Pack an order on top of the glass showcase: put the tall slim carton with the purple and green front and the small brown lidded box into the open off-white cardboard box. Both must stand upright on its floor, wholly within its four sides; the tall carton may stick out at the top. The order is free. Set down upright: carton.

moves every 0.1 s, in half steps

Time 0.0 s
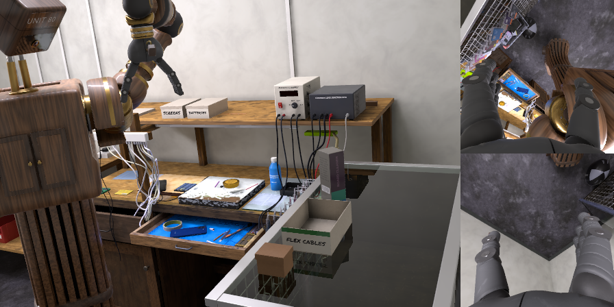C515 R290567479500600500595500530126t500425645i523574647m500574647r477574647e251482550 L443542581500600500405500470126t500576645i523426647m500426647r477426647e450498665

Lt500499500i500501500m500501500r500501500
L505504494500498500500t500491500i500509500m500509500r500509500
L514510482500496500500t500488500i500512500m500512500r500512500
L527520466503486500500t500489500i500511500m500511500r500511500
L541532451504472502500t500491500i500511500m500511500r500511500
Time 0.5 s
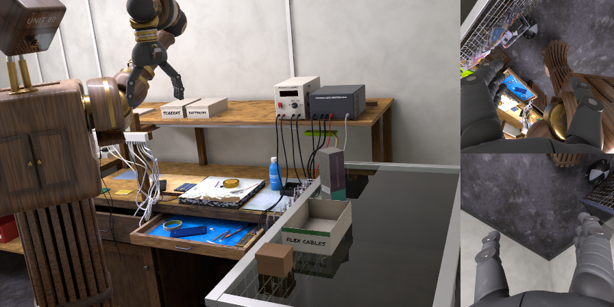C515 R290567479500600500595500530126t500425645i523574647m500574647r477574647e251482550 L447545575499600501407500462108t500564645i523438647m500438647r477438647e454497661

L550538439505460504500t500493500i500504500m500504500r500504500
L552540435508452504500t500494500i500504500m500504500r500504500
L550540436508448504500t500501500i500500499m500500499r500500499
L550538439505446504500t500500501i500504500m500504500r500504500
L550538439504448505500t500499499i500502500m500502500r500502500
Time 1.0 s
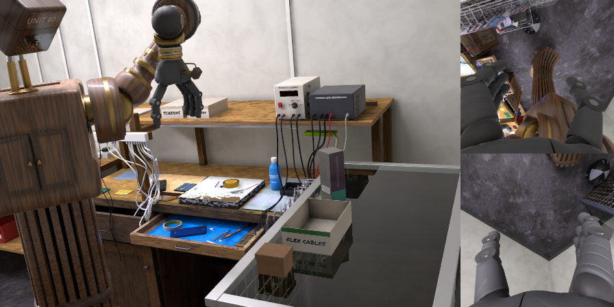C515 R290567479500600500595500530126t500425645i523574647m500574647r477574647e251482550 L461556558492599506434500424099t500561646i523444647m500444647r477444647e467496642

L551538438504448505500t500499499i500501500m500501500r500501500
L551538438505446506500t500493500i500503500m500503500r500503500
L551538438503446508500t500498499i500501500m500501500r500501500
L551538438502448506500t500495500i500503500m500503500r500503500
L551538438500448507500t500500499i500499500m500499500r500499500
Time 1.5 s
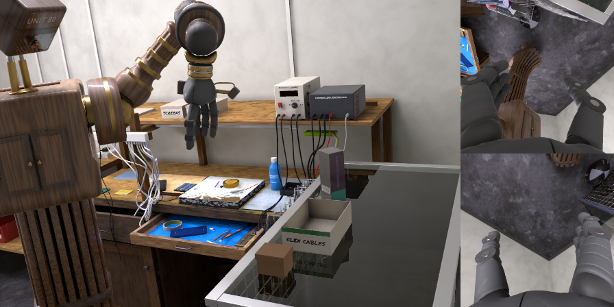C515 R290567479500600500595500530126t500425645i523574647m500574647r477574647e251482550 L474566543483598505474501403093t500556645i523446647m500446647r477446647e473495624

L550538439500448507500t500501500
L551540441499448508500
L551540441497448507500
L551540441497448507500
L550538439496448508500
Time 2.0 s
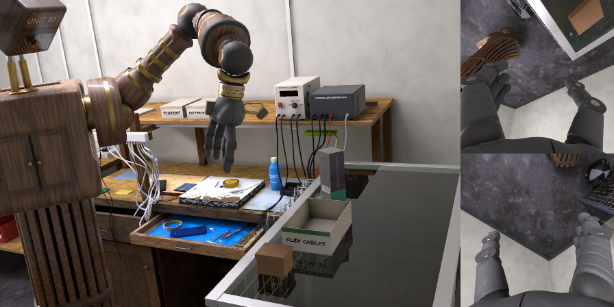C515 R290567479500600500595500530126t500425645i523574647m500574647r477574647e251482550 L489578524475597493529501404094t500557645i523445647m500445647r477445647e477498608

L550540439496446508500
L548542440495446506500
L548546443494448505500
L546548447494448505500
L544552448492448506500
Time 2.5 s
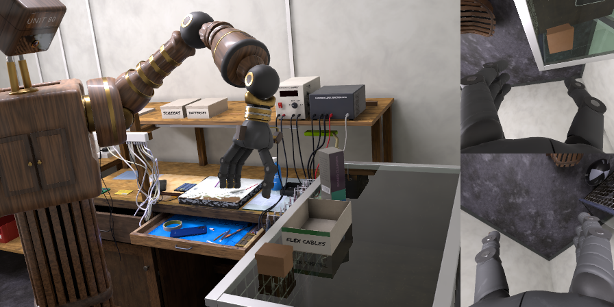C515 R290567479500600500595500530126t500425645i523574647m500574647r477574647e251482550 L503591507476594476572500430094t500557645i523445647m500445647r477445647e479504594

L539558452492452506500
L532564459494458505500
L522558472496470501500
L511546485497484500500
L504526495
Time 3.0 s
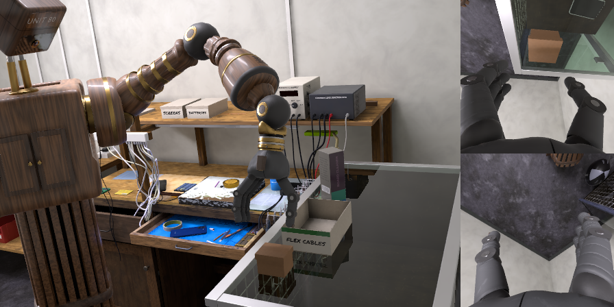C515 R290567478500600500595500530126t500425645i523574647m500574647r477574647e251482550 L510606499482593467589501454094t500557645i523445647m500445647r477445647e481512584

L500510500
L498500501
hold
hold
hold
L504508502t500494500i500505500m500505500r500505500
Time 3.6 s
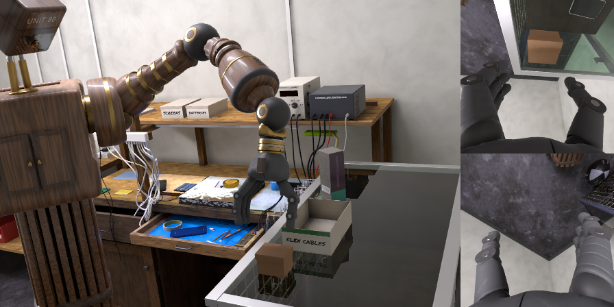C515 R290567479500600500595500530126t500425645i523574647m500574647r477574647e251482550 L510606499482592467588500453094t500557645i523445647m500445647r477445647e481512584

L508520501
L511536502i500505500m500505500r500505500
L514548502
L511558502500498500500t500501500
L507562500t500496500i500503500m500503500r500503500
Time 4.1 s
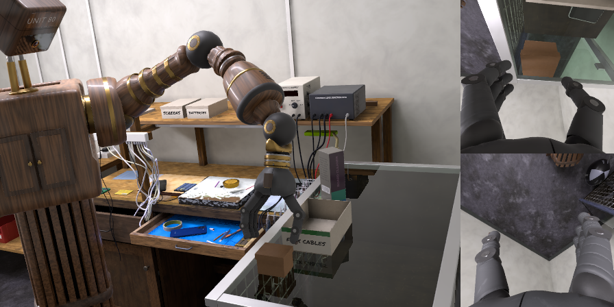C515 R290567479500600500595500530126t500425645i523574647m500574647r477574647e251482550 L512617499482592466589500454084t500552645i523450647m500450647r477450647e483518580

L503556500t500502500i500501500m500501500r500501500
L500546500t500495500i500503500m500503500r500503500
L498534501t500499500i500499500m500499500r500499500
L498524501t500499500
L498512501
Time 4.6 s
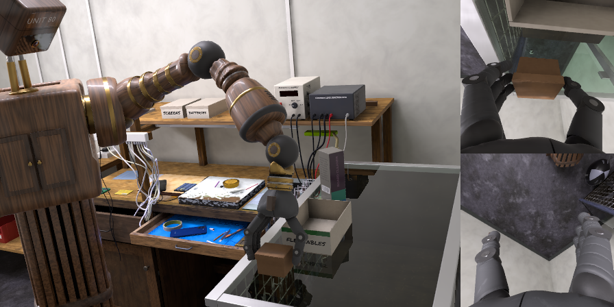C515 R290567479500600500595500530126t500425645i523574647m500574647r477574647e251482550 L513629499482592466589500454081t500550645i523451647m500451647r477451647e483524575

hold
hold
L501498502
Lt500496500i500504500m500504500r500504500
L499502498t500495500i500505500m500505500r500505500
L498506497i500505500m500505500r500505500
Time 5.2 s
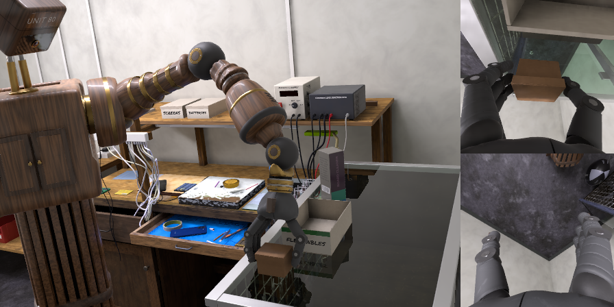C515 R290567479500600500595500530126t500425645i523574647m500574647r477574647e251482550 L513630499482592466589500454076t500548645i523454647m500454647r477454647e483524575

L500506497i500505500m500505500r500505500
Li500505500m500505500r500505500
Li500505500m500505500r500505500
Lt500498500i500505500m500505500r500505500
Lt500497500i500505500m500505500r500505500
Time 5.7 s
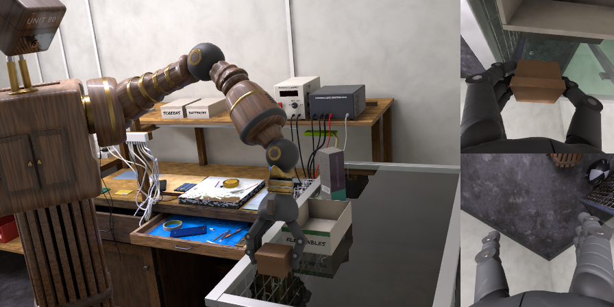C515 R290567479500600500595500530126t500425645i523574647m500574647r477574647e251482550 L513630499482593466589500454068t500546645i523459646m500460647r477460647e483525574

Lt500496500i500505500m500505500r500505500
Lt500495500i500505500m500505500r500505500
Lt500495500i500505500m500505500r500505500
Lt500501500i500505500m500501500r500501500
Lt500501500i500505500
Li500501500m500499500r500499500
L500498500t500495500m500502500r500502500
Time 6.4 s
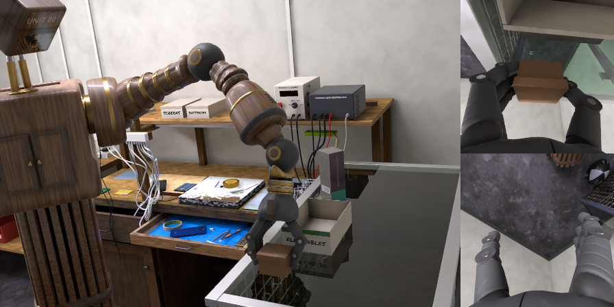C515 R290567479500600500595500530126t500425645i523574647m500574647r477574647e251482550 L513630499482593467589500454063t500544645i523464646m500464647r477464647e483524574

L500486500t500491499i500502500m500504499r500504499
L500472500499498498500t500489498i500503499m500505499r500505499
L500452503499488498500i500504499
L498438504500476500500t500491499i500505499m500506499r500506499
L502440506498470501500i500505500
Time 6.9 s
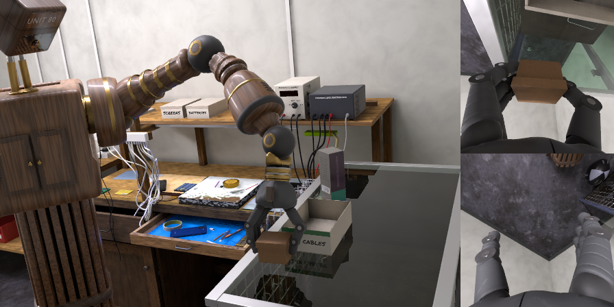C515 R290567478500600500595500530126t500425645i523574647m500574647r477574647e251481550 L513623499485592465592500460060t500542644i523464646m500464646r477465646e483519580

L505452511498466501500
L511462515500464500500
L515466517500464500500
L517470520501464502500
L519474523501466502500
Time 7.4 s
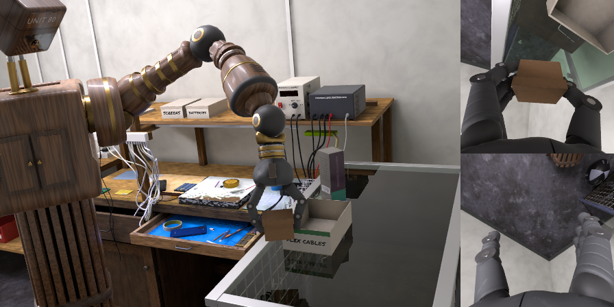C515 R290567479500600500595500530126t500425645i523574647m500574647r477574647e251481550 L516610503498592461600500495059t500542645i523464647m500465646r477465646e485514592

L523482528500466500500
L527488530500464500500
L528494532500462500500
L529496533502460499500
L530498535503460500500
